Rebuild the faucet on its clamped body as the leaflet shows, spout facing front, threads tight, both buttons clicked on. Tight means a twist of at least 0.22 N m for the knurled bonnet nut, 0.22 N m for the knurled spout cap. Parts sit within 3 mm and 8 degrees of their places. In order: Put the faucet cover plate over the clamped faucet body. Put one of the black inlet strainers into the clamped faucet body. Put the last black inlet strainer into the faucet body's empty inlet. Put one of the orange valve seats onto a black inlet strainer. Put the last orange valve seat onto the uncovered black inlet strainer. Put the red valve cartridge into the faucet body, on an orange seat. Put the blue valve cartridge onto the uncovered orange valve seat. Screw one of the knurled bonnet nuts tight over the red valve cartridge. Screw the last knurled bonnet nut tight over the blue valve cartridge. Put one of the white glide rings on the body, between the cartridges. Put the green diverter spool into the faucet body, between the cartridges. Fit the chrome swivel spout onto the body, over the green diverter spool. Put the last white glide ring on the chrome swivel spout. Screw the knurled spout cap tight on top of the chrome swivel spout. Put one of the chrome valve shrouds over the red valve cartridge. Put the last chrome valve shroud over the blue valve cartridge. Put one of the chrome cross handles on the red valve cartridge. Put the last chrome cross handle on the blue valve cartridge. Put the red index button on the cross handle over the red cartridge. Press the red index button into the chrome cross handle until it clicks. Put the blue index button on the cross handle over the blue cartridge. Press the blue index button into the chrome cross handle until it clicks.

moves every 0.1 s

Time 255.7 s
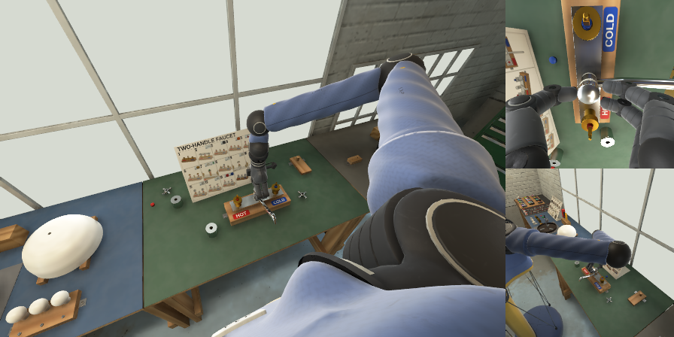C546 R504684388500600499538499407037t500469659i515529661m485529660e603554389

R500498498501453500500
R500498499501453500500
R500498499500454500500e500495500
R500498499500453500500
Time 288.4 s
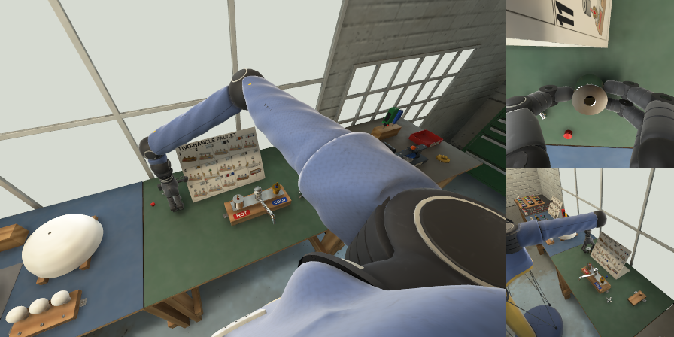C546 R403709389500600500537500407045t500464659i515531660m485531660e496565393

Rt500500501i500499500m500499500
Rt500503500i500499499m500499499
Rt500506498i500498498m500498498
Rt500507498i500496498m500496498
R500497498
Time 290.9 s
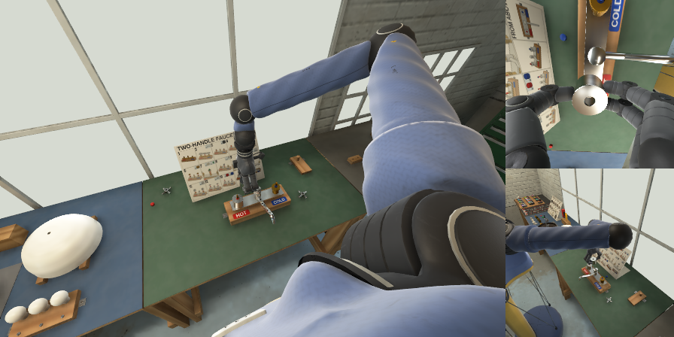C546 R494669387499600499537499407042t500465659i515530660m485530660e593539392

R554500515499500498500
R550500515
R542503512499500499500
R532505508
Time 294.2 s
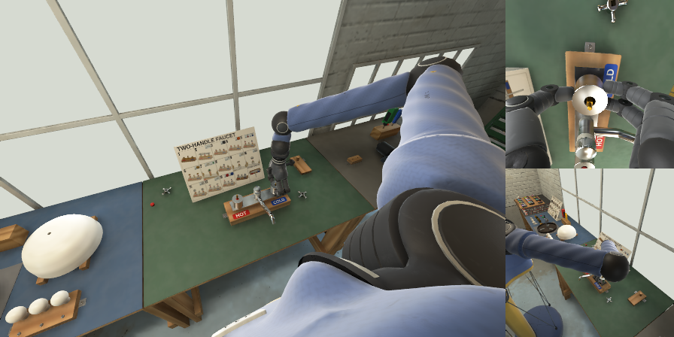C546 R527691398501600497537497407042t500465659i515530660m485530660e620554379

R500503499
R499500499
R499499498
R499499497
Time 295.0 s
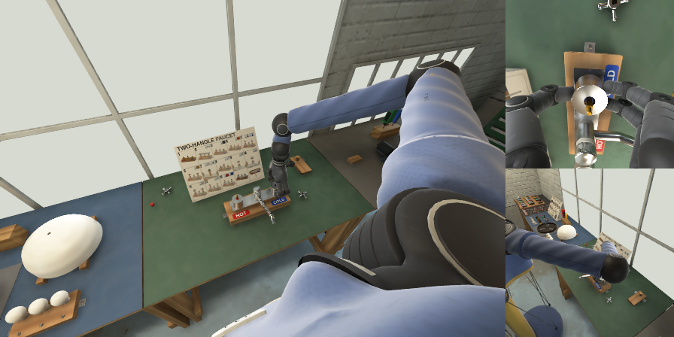C546 R527693398501600497537497407042t500465659i515530660m485530660e620555379

R500499500
R499499500
R499499499
R499499497
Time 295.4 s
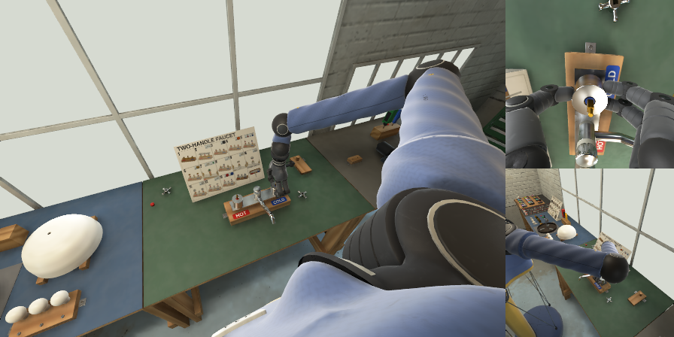C546 R527693398501600497537497407042t500465659i515530659m485530660e620555379

R499499497
hold
Ri500496500m500495498
hold
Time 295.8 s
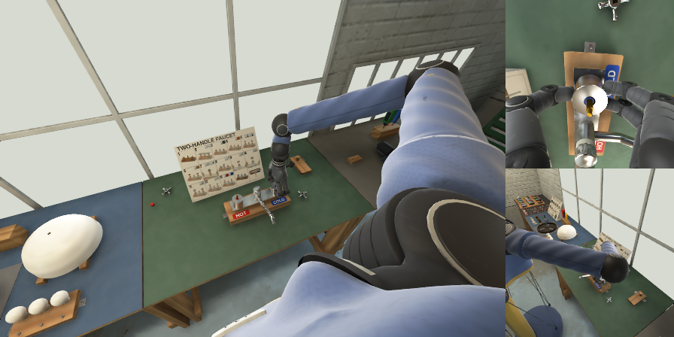C546 R527693398501600497537497407042t500465659i515530660m485530660e619555379

Rt500504499i500497500m500496499
Rt500501499i500499499m500499499
Rt500499501i500501499m500501500
Rt500498503i500502499m500502500
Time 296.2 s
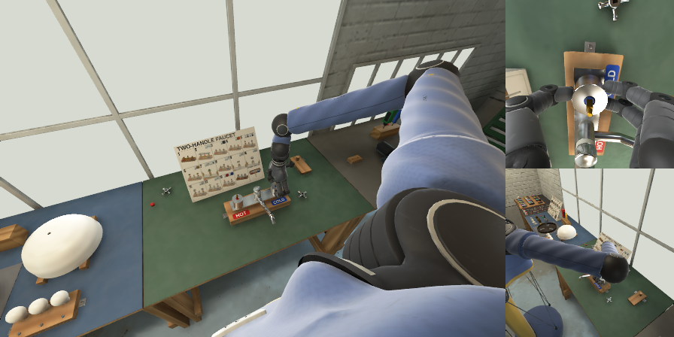C546 R527693398501600497537497407044t500464659i515530660m485531660e619555379

Rt500498505i500503500m500503500
Rt500495509i500504502m500504502
Rt500495509i500506508m500506508
R500499499t500498504i500506508m500506508
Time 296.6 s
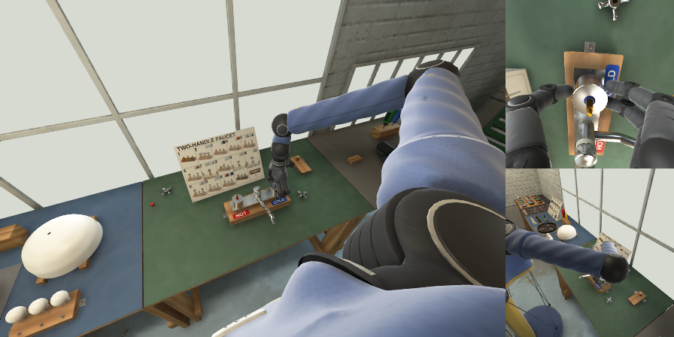C546 R527693398501600497537497407054t500459668i515535663m485536663e619555379

Rt500496501i500505506m500505506
hold
hold
Rt500502498
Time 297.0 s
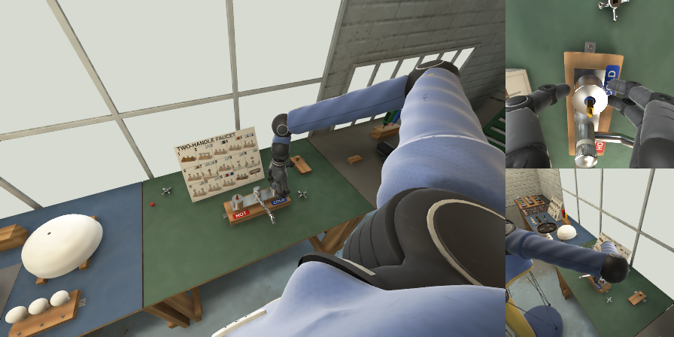C546 R527694398501600497537497407063t500455670i515540669m485541669e619555379

R500497498t500504497
R500491498t500502498
R499483499
R499478499
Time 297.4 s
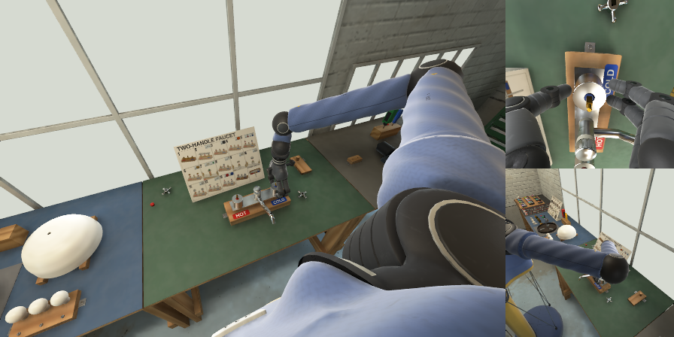C546 R527690398500600497537497407060t500458667i515540669m485541669e621555378

R500477498
R500481498
R500487499
R500494499
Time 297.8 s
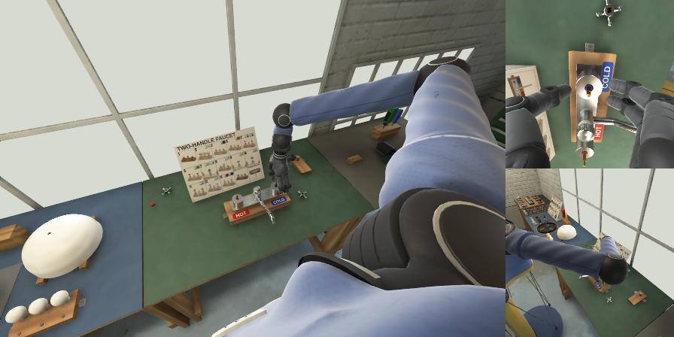C546 R527683398500600497537497407060t500458667i515540669m485541669e623553377

hold
hold
R497488498t500505495i500492491m500491491
R492478497t500512491i500488491m500488491
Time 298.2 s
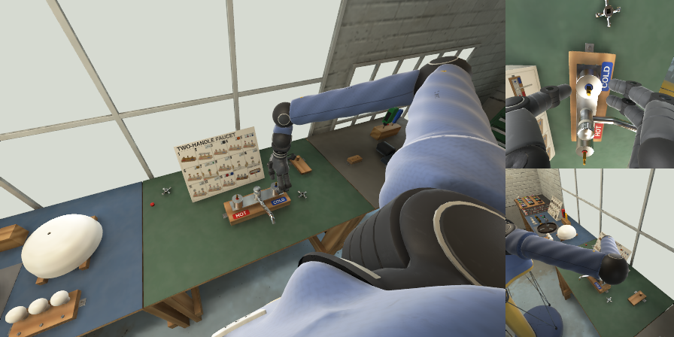C546 R527681398501600497537497407056t500459666i515538667m485538667e623552377

R478474495i500489493m500489493
R463475492i500491498m500491498
R448483491t500503499e455490526
R441493490t500502500i500495500m500495500e446491529
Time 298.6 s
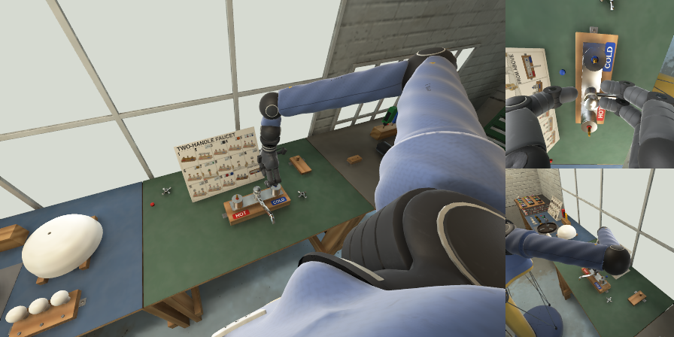C546 R512672395501600497537497407033t500470658i515525660m485525660e611548384

R439497489t500503501m500497500
R440498489t500505501
R441498488t500504500
R440497488t500504498i500498499m500498499e442497518
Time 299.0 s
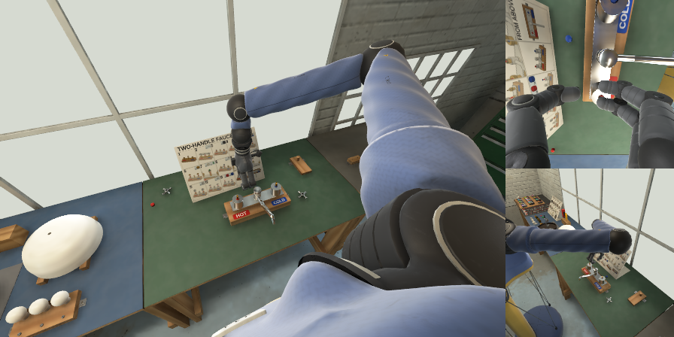C546 R486672391501600497537497407026t500474659i515522660m485523660e585547395

R440498489t500500499i500499500m500499500
R439499489t500502499i500497499m500497499
R439499489t500501501i500501500m500501500
R439497490t500501501m500501500e440501505
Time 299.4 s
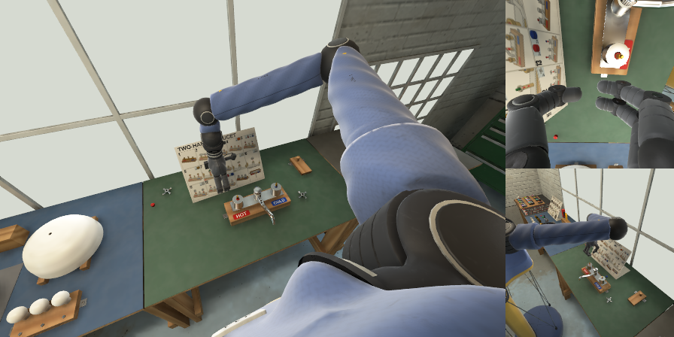C546 R459672387501600497537497407022t500477658i515521659m485521660e558548401

R440499489e439500502
R440499489
R439499492
R439502495
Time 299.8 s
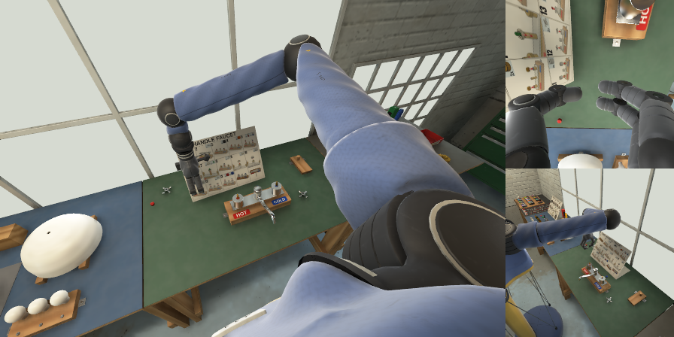C546 R432670383501600497537497407023t500477659i515522660m485522660e532546401

R440506499
R441510504e444509490
R443515511e446510488
R447520517502500501500
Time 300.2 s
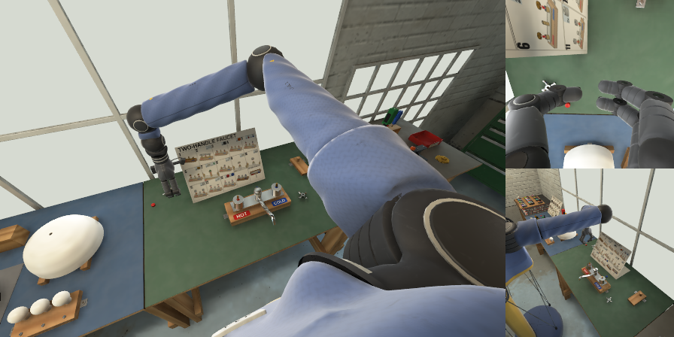C546 R406678385501600496537496407023t500477659i515522660m485522660e506552397

R455527526
R461528533502500502500
R467530535503500502500
R471530533
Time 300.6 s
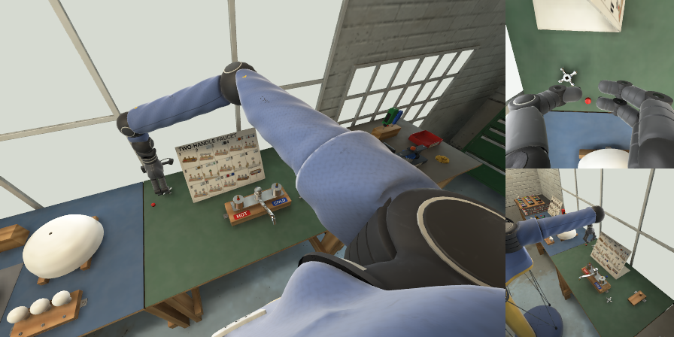C546 R388690398501600498537498407023t500477659i515522660m485522660e488561390

R477527527
R484524520
R492518512
R499513505502500501500
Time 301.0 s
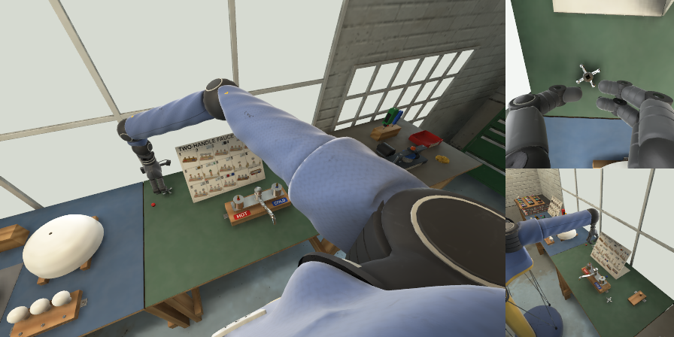C546 R381701407500600498537498407023t500477659i515522660m485522660e477569384

R501505502
hold
hold
hold
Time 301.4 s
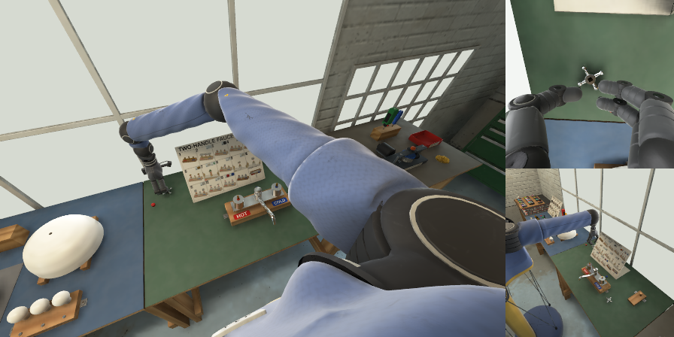C546 R380703408500600500537500407023t500477659i515522660m485522660e477570384

hold
R502501499500494500500
R503503499500488500500
R503505500500481500500
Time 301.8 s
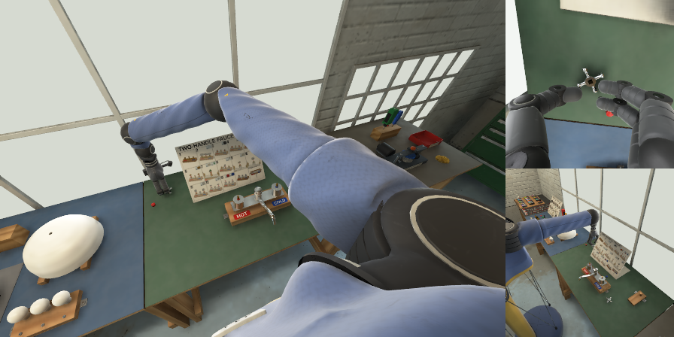C546 R381704408500600500549500413023t500477659i515522660m485522660e478570384

R503506500501476500500e493497497
R504506500501475500500e493494497
R503505500500477500500
R503504500500482500500
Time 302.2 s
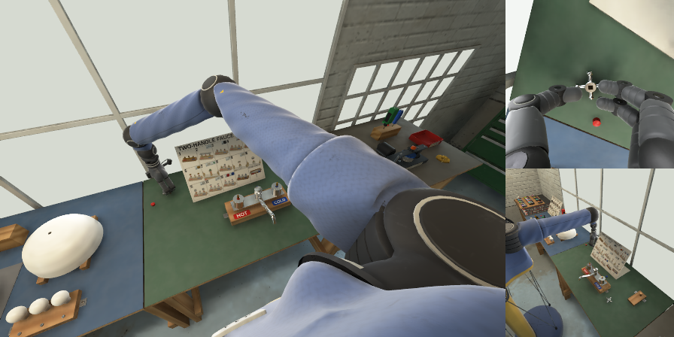C546 R383707409500600500577500436023t500477659i515522660m485522660e476566383

R503505499500488500500
R501506500500494500500
R501507499500498500500
R500504499
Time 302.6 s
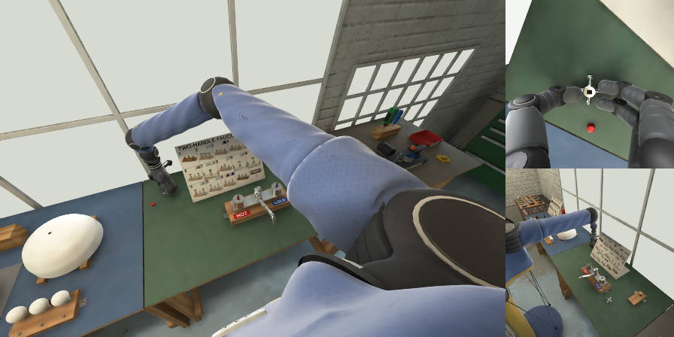C546 R383710409500600499582500442023t500477659i515522660m485522660e475567383

hold
hold
hold
Rt500505500i500495500m500495500
hold
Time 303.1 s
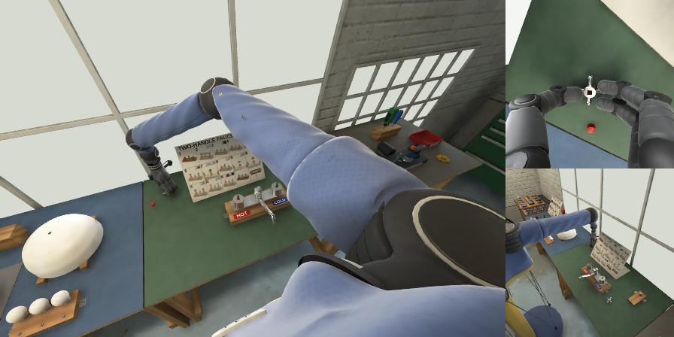C546 R383710409500600500582500442018t500479659i515520660m485520660e475567383

Rm500495500
Rt500503500i500495500m500495500
Rt500503500m500495500
Rt500503500i500495500m500499500
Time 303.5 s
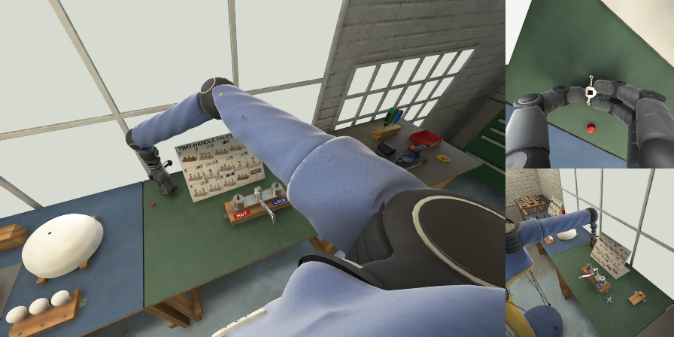C546 R383710409500600500582500442011t500482659i515515660m485516661e475567383

Rt500499499i500495500
Rt500498499i500495500m500500499
Rt500502499i500500499m500498499
Rt500505498i500500499m500497499
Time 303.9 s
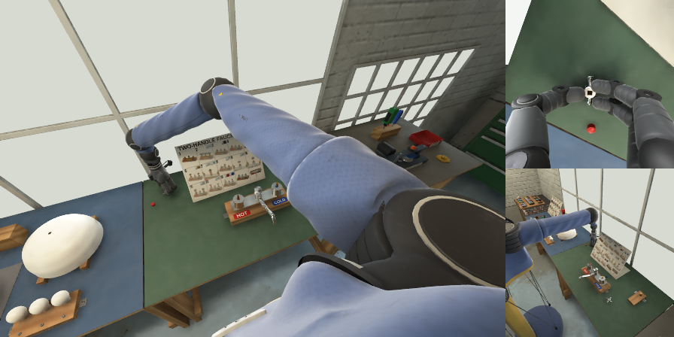C546 R383710409500600500582500442010t500482659i515512659m485516660e475567383

Rt500504499
hold
R501494496m500496498
R503485492t500504498m500495498
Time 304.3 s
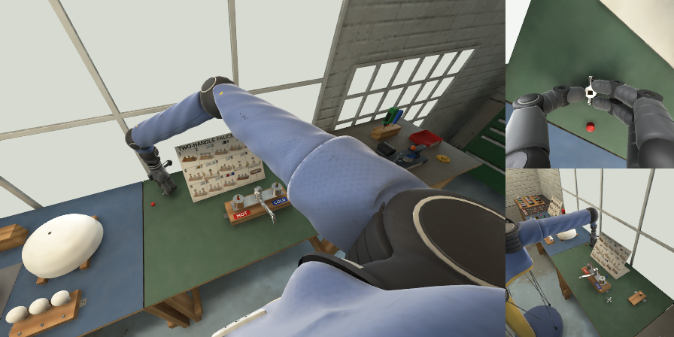C546 R383708408500600500582500442009t500482659i515512659m485516661e476567383

R507478482501502500500
R512475467500505500500i500499500
R520475458500507500500t500505497i500498499m500494497
R529477456500508500500
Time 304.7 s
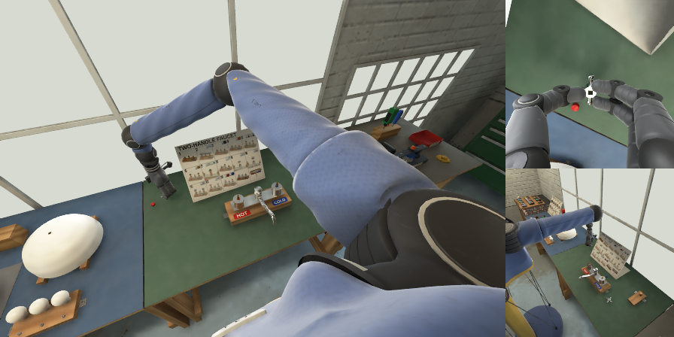C546 R390698395499600501577501436009t500482659i515512659m485516661e485559389

R538479460499509500500t500506497m500493497e536488516
R547480469499510499500
R553479478499510499500
R557481483498509499500m500493496
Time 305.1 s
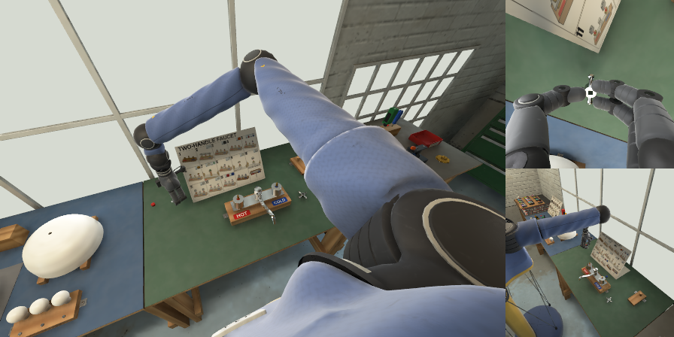C546 R411690383499600501567502425009t500483659i515512659m485516661e505553396

R559481487498509499500e554489513
R559481490499509499500e553487510
R559481491499509499500
R559481492499508499500
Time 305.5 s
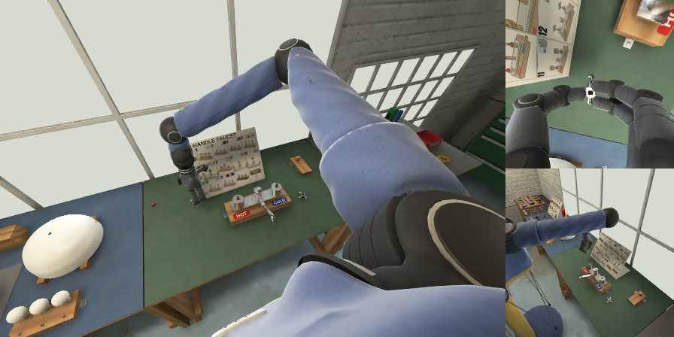C546 R437682379499600501556501417009t500483659i515512659m485516661e529548401

R559481493499508499500
R559482494499509499500e557491499
R558483494499509499500e559491497
R555483493499508499500e556494494
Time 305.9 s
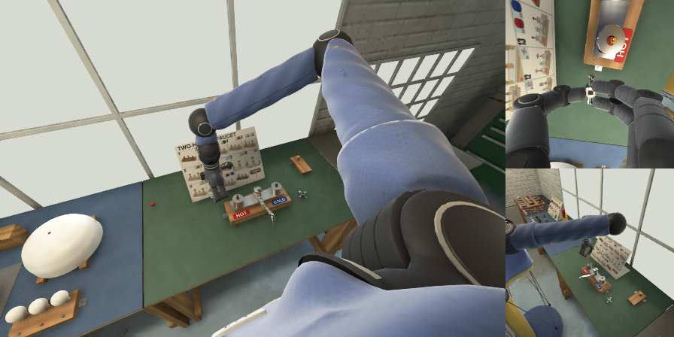C546 R462674376499600500545501411009t500483659i515512659m485516661e555543401

R549486494500507499500e551495493
R541493495500506499500e543499493
R529497496499504499500i500499500
R516504497499502499500
